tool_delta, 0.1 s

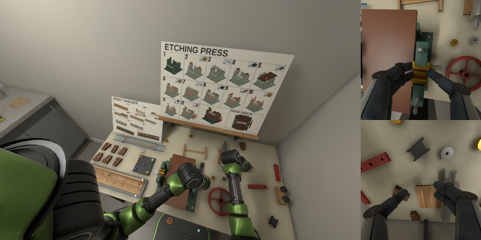R 356 835 297, 17 97 17, -95 12 28, 52, tips 0 -35 146, 12 34 147, -12 34 146. L 85 764 206, -6 97 25, 96 13 -27, 23, tips 0 21 144, 12 -20 146, -12 -20 146. Base. Camera 1776, 0 77 64, 100 0 0

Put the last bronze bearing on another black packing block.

R500500500500500500501t500501500i500500500m500500500 L496503519500500500485t500482493i500514495m500515495 B500500500
